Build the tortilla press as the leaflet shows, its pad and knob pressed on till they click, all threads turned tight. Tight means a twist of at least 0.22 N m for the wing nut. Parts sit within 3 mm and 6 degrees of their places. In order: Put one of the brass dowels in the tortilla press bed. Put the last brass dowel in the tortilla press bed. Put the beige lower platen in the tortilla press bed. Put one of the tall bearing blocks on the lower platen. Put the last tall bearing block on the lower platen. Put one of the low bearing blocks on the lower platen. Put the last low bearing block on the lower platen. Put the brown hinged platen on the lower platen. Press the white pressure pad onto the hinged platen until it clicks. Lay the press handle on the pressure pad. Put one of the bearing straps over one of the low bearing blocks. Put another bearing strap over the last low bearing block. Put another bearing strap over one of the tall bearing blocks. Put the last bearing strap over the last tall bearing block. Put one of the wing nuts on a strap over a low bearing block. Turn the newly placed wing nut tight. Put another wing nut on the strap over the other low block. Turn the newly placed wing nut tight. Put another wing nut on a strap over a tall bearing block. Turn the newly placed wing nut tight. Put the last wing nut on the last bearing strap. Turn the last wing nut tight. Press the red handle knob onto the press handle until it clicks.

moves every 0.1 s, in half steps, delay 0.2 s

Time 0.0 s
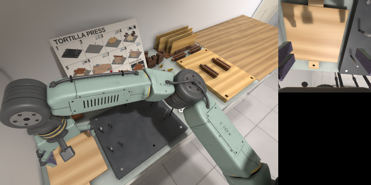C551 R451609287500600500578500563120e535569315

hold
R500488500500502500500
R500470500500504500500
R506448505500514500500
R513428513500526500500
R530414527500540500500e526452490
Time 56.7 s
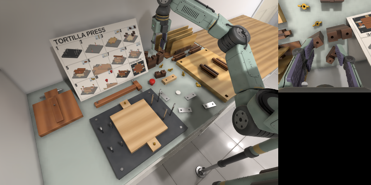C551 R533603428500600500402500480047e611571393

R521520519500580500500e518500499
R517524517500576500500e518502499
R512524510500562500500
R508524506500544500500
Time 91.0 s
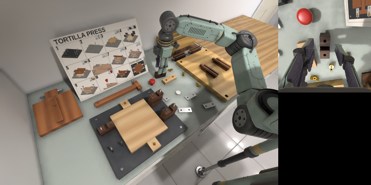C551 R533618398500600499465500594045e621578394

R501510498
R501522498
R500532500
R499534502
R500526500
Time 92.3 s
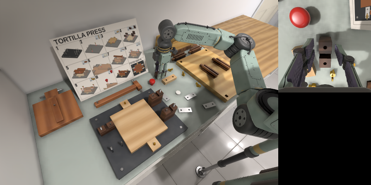C551 R533627398501600500465500594041e622582395

hold
hold
hold
hold
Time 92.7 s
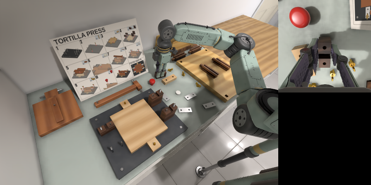C551 R533627398501600500465500594026e622582395

hold
hold
R500482500
R498462499
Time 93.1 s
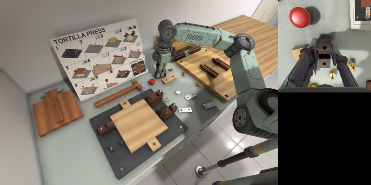C551 R533627398501600500465500594026e622582395

R495436491e491466492
R491418480500498500500e483456489
R480410458500496500500e472452487
R469410439500494500500e459448485
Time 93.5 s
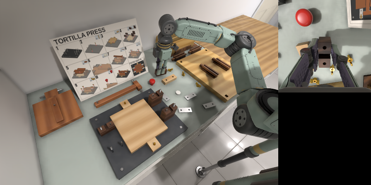C551 R533617397500600500465500594025e620575394

R460428422500494500500e449452484
R454446407500494500500e443460485
R449468397500494500500e439466484
R447484393498494499500e434472483
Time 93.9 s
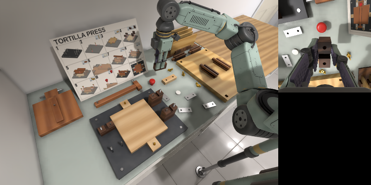C551 R526599382500600500461500592025e609565390

R447496393497494500500e431478483
R446500392499494502500e428482481
R444502391499492502500e413502484
R446502395499492502500e408512480
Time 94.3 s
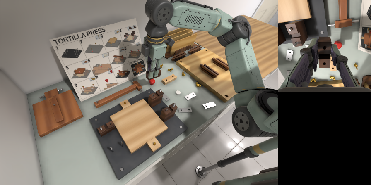C551 R514596359501600500457500590025e594559386

R446502392500494500500e410500468
R447500393500494500500e416488458
R447498393499492502500e409506457
R447500390499492502500e402516452
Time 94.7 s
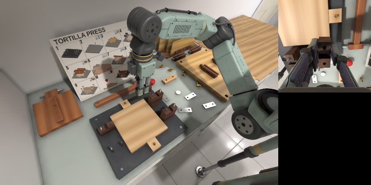C551 R503596335501600501452500588025e574559379

R446504392499494502500e410506440
R447504393499496502500e423496433
R451510401499496502500e432498432
R455518410499496502500e441502437
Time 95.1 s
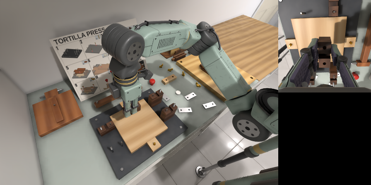C551 R491597311501600500448500585025e554560366

R462528429
R473532445499498502500
R484532469
R492528488
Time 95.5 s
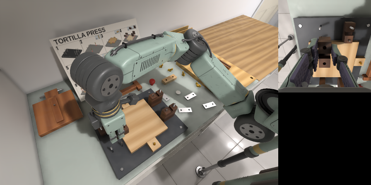C551 R482602291501600500446501584025e543562354

R497516497500498500500
R500506500
hold
hold
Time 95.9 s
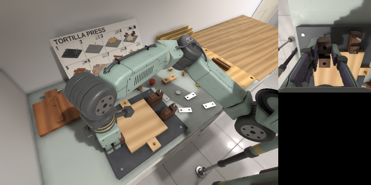C551 R481606290501600500445501583025e541564353

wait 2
R502502501
R502504501
R499506502
R499506502
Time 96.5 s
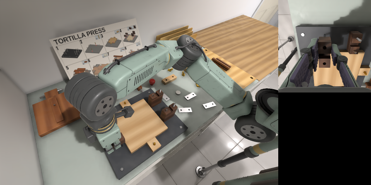C551 R481606290501600500445500583025e542564354

R500506500
R500506500
R500508500
R500508500
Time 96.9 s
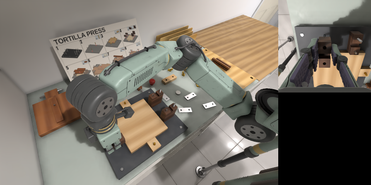C551 R481608290501600500445500583025e541565354

hold
R500502500
hold
hold
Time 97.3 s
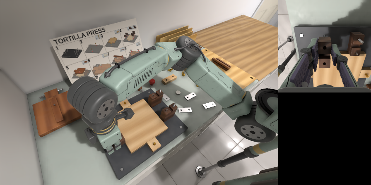C551 R481609290501600500445500583025e541566354

R500510500
R500520500e502502504
R500532500
R500540500
R500540500
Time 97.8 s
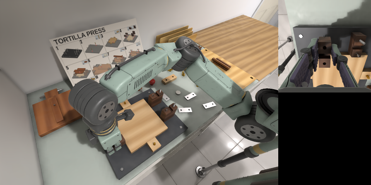C551 R481613290501600500445500583025e541567355

R500532500
R500522500
R500514500
R500506500
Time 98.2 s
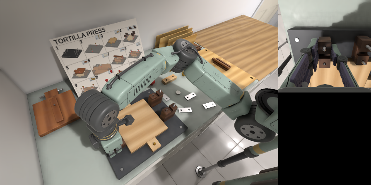C551 R481620290501600500445500583025e540570357

R500502500500500500512
hold
hold
hold
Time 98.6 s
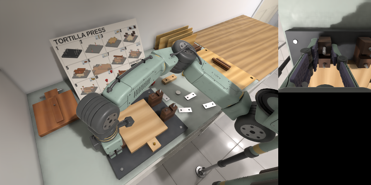C551 R481621290501600500445500583030e540571357

hold
hold
R500482500
R497462503e507478495
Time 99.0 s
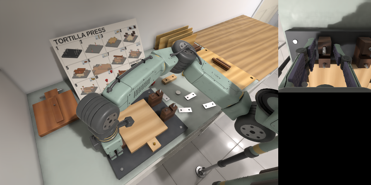C551 R481621290501600500445500583038e540571357

R489446517e508474493
R476440537e509476495
R457456563e507490501
R442476584e502504504
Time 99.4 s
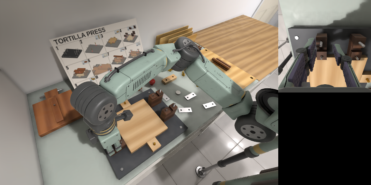C551 R478610294501600500445501583038e542566356

R435492597e498514506
R435500597e494514501
R440508588502500501500e491514495
R446514577e488518493
